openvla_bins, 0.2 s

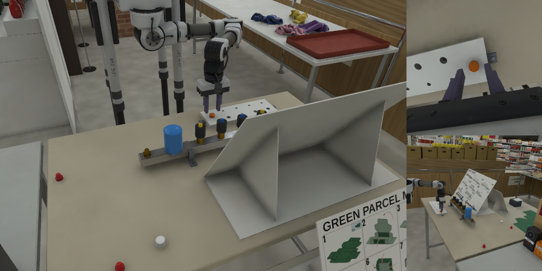R 34 -103 1106, -2 80 59, -93 21 -31, 38. Base. Camera 1482, 2 -80 -60

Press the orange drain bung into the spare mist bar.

128 135 133 128 128 128 89 128 128 128
